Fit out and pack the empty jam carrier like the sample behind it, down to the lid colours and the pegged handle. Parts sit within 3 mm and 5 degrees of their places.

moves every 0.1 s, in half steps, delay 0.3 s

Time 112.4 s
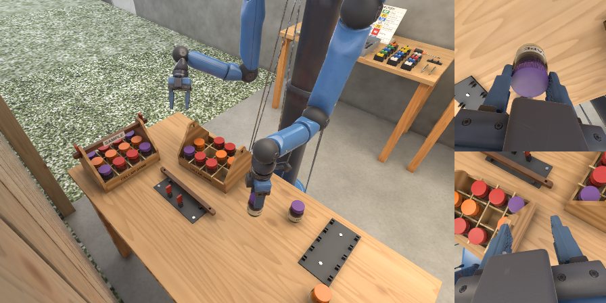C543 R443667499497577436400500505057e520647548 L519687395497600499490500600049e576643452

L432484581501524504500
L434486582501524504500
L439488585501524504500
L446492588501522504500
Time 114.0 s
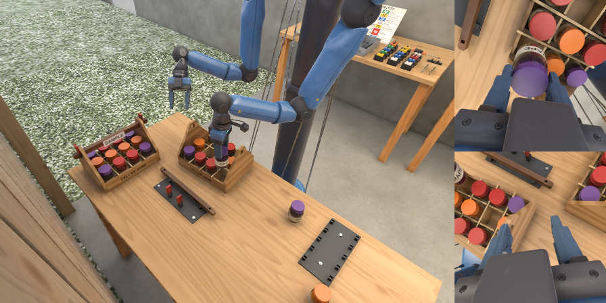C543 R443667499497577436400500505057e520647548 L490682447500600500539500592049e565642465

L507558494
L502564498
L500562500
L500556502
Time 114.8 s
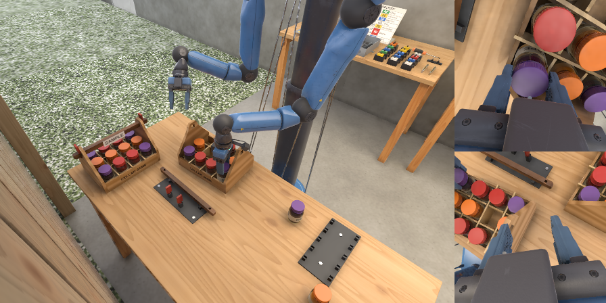C543 R443667499497577436400500505057e520647548 L492704445500600500539500592049e569644466

L500510500500500502508
hold
hold
L502500500
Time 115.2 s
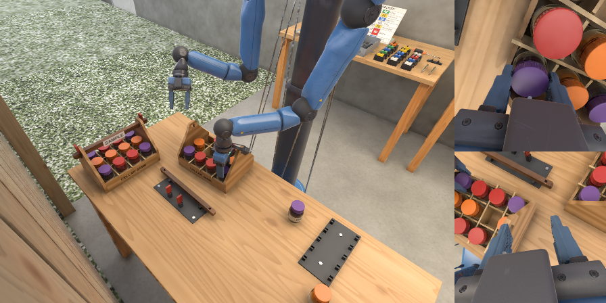C543 R443667499497577436400500505057e520647548 L492708445499600500539500592050e569644466

L502484500
L500466500
L499454496
L498450492500498502500
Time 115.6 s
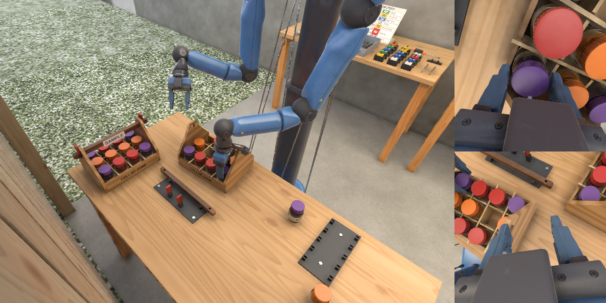C543 R443667499497577436400500505057e520647548 L492708445499600500539500592057e569644466

L496448480504498507500
L497450468505500511511
L503458460505500513500
L512468460505500515500
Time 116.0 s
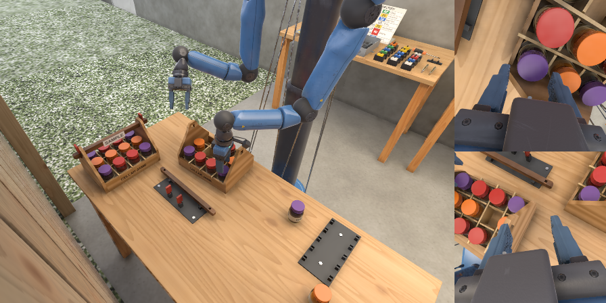C543 R443667499497577436400500505057e520647548 L491697443498600501539500592057e570644465

L524478460505500515500
L534486462507500513500
L545496461507500513500
L555502461505502513500
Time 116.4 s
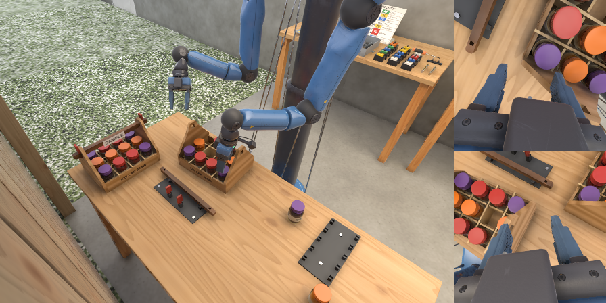C543 R443667499497577436400500505057e520647548 L493688435487599505538501592068e572644463

L565508461505502513500
L571514461505502515500
L581518461506502517500
L587518460506502517500
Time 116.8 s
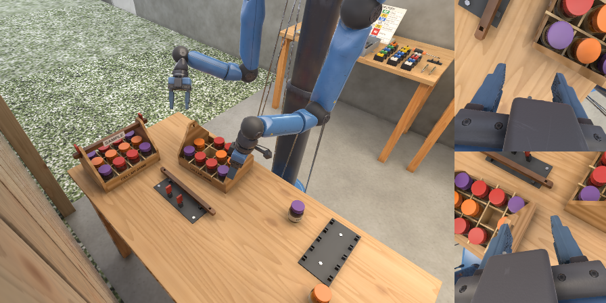C543 R443667499497577436400500505057e520647548 L504687426477597510539500592068e581646464

L590520461508502517500
L590522461508502517500
L590522463508502517500
L590522463508502517500
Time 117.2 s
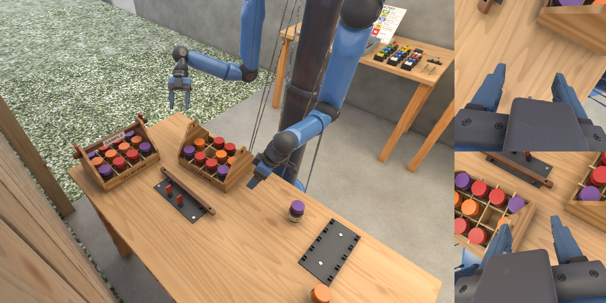C543 R443667499497577436400500505057e520647548 L522690417464592516541500591068e592647469

L590524463508502517500
L591522465508502517500
L581520468507500515500
L566518473507500513500
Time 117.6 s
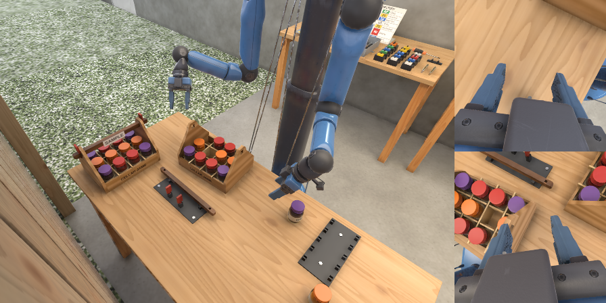C543 R443667499497577436400500505057e520647548 L543695409452585522542500591068e595647473

L547512481506502509500
L528508490503502503500
L511504495
hold
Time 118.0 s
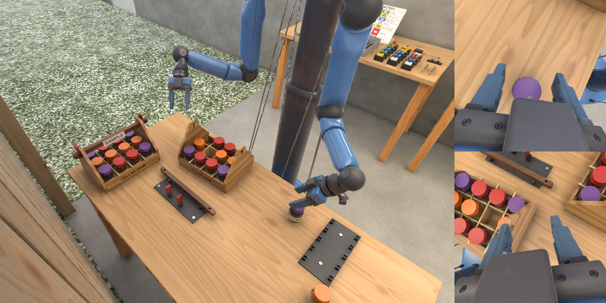C543 R443667499497577436400500505057e520647548 L559698403442577527543501590068e594647468

hold
L500520500
L502538500
L502544500
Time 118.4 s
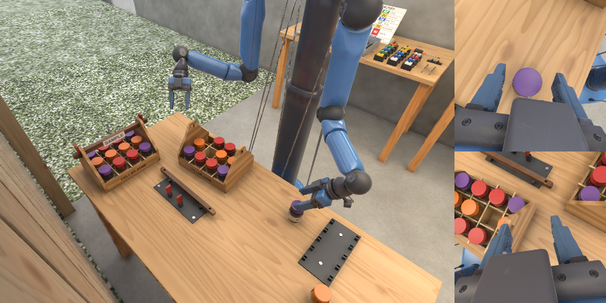C543 R443667499497577436400500505057e520647548 L562699402442576528543500590068e595647465

L500544500500498500491
L500536500
L500522500
L500510500
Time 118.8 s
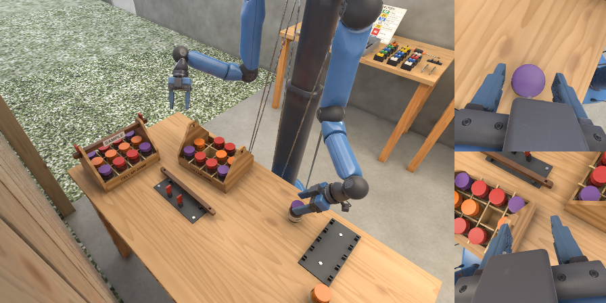C543 R443667499497577436400500505057e520647548 L562706402442576528543500590068e595647464

hold
hold
L500502500500500500479
hold
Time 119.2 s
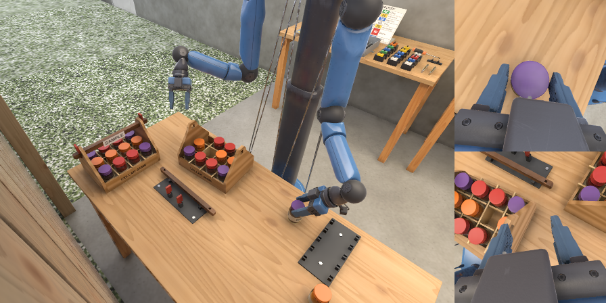C543 R443667499497577436400500505057e520647548 L562710402442576527543500591059e595647464

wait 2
L500500500
L500484502
L497466505
L490448519500504500500
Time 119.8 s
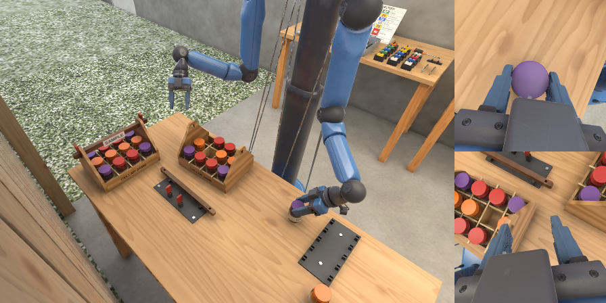C543 R443667499497577436400500505057e520647548 L562710402442576527543500591049e595647464

L480438537500506500500
L468436558500506500500
L457440575500508500500
L452448587500510500500
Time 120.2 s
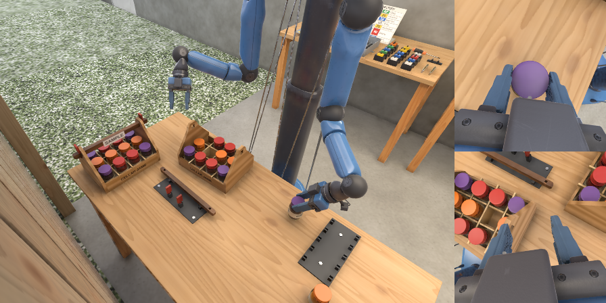C543 R443667499497577436400500505057e520647548 L561703403442577528544500590049e594647467

L451456591502510502500
L451460591502510502500
L450462589500508502500
L449464591500508502500
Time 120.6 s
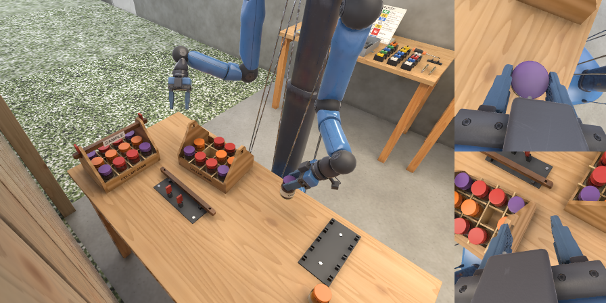C543 R443667499497577436400500506057e520647548 L552690419445578530549500587049e596647480

L449466593500510502500
L451468593500510500500
L451470593500508500500
L447472592502506502500
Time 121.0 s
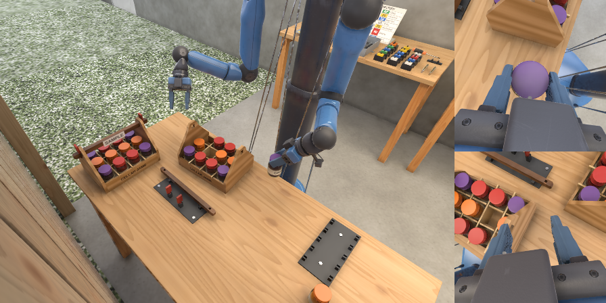C543 R443667499497577436400500505057e520647548 L541681439447578534554500584049e603645492

L442478591503504503500
L435490584
L423502577
L412512567502500502500
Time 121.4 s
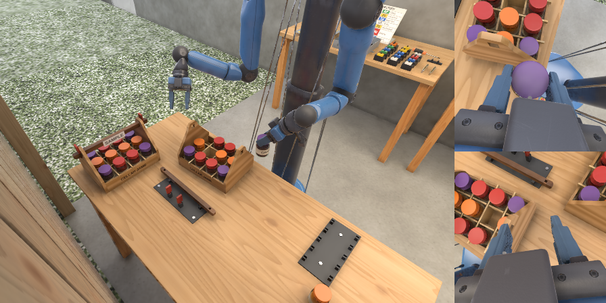C543 R443667499497577436400500505057e520647548 L529674460450578537560500580049e616643493

L407516562
L404518558
L402520557
L402522555500502502500
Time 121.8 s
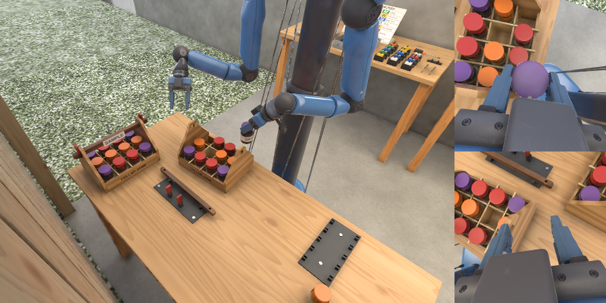C543 R443667499496577436400500505057e520647548 L513673478449577539560500580049e617644480

L405522552
L414518544
L424516537500500500500
L446512526
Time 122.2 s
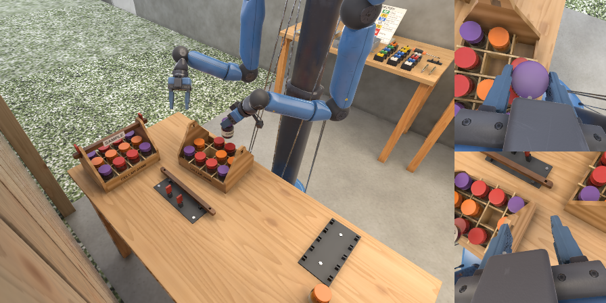C543 R443667499497577436400500506057e520647548 L492678491449577539561500579049e601647473

L467506516
L483502506
hold
hold
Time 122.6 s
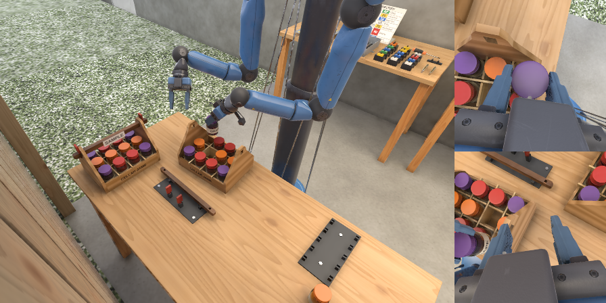C543 R443667499497577436400500506057e520647548 L477681500450577540561500579049e586647473

hold
hold
L498502498
hold
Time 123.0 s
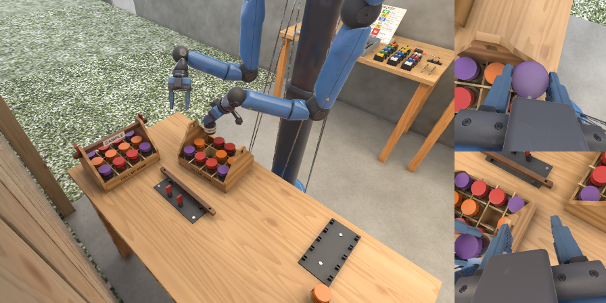C543 R443667499497577436400500505057e520647548 L475681500449577539561500579049e584647473

hold
hold
L497512505
L494526508
L492538508
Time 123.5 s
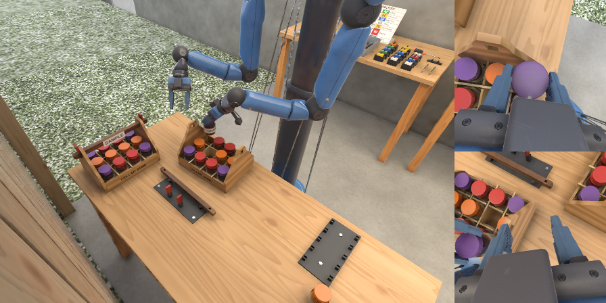C543 R443667499497577436400500505057e520647548 L474681500449577539561500579049e583647473

L494548508
L497558505
L500564502
L502562500
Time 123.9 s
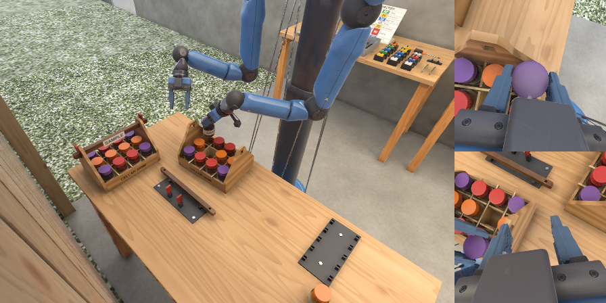C543 R443667499497577436400500505057e520647548 L473686501449577539561500579049e582647473

L502554500
L502542500
L502530500
L500520500
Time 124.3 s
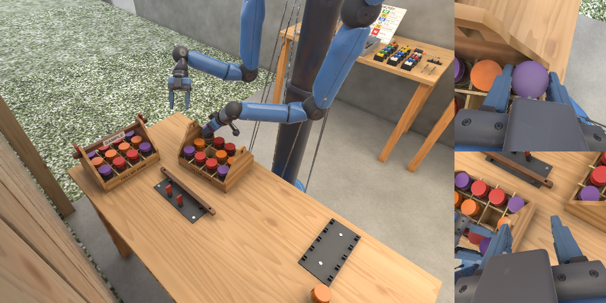C543 R443667499497577436400500505057e520647548 L472700502449577540561500579049e582647473

L500516500500500500510
L502510500500502500508
hold
L500504500500500500500
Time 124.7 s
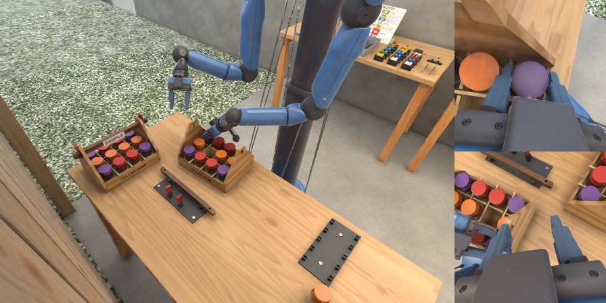C543 R443667499497577436400500505057e520647548 L472707502449577539561500579049e580646473

L500504500
hold
L502500500
L502484500
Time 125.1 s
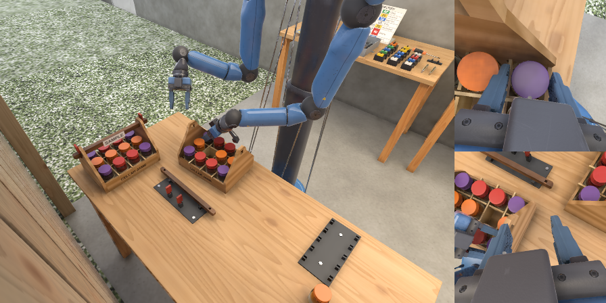C543 R443667499497577436400500505057e520647548 L472708502449576540562500579059e580646473

L500468500
L501462496500498500500
L505462485500494500500
L513466456498488498500
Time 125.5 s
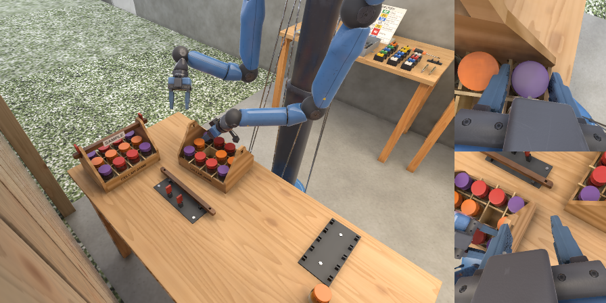C543 R443667499497577436400500505057e520647548 L472707502449576540562500579057e581646473

L523472429497480497511
L529474411499474496500
L531474403499470496500
L533476398497468495500
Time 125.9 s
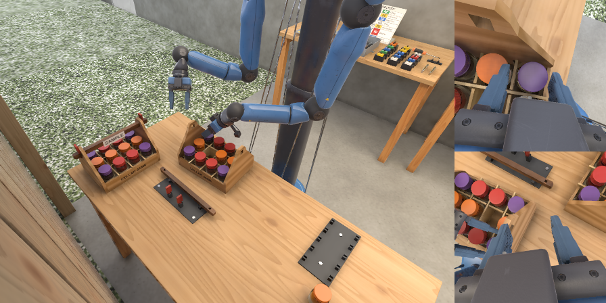C543 R443667499497577436400500505057e520647548 L474698497448577537558500582057e584647473

L535478398497470495500
L535480398497470497500
L534480396497468495500
L534480396499468494500
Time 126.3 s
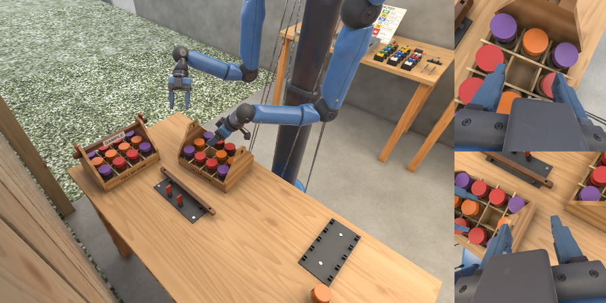C543 R443667499497577436400500505057e520647548 L481692476444579524539500592068e593647472

L536482398499470494500
L538484397499470494500
L538486397499470494500
L538488397499470496500
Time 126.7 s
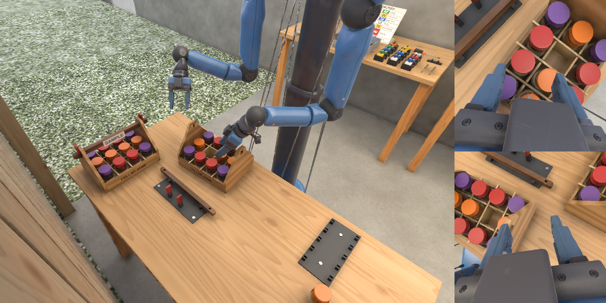C543 R443667499497577436400500505057e520647548 L489686454443581510516500599068e598647473

L540490397499470496500
L545494398499472494500
L547498399501472494500
L552506402501472494500
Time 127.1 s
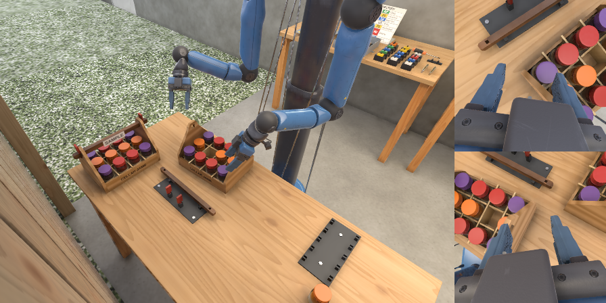C543 R443667499497577436400500505057e520647548 L497683431445584497494500600068e597647474

L554512404501474494500
L557518405501476494500
L559520407501476496500
L562524410501474496500
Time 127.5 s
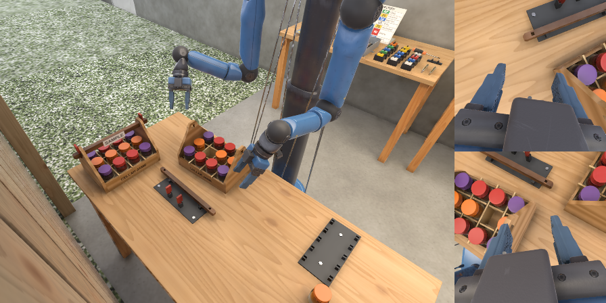C543 R443667499497577436400500505057e520647548 L508682409450586486473500596068e594647472

L560524411501474494500
L560522411503474493500
L561520408503474493500
L559522409503476495500
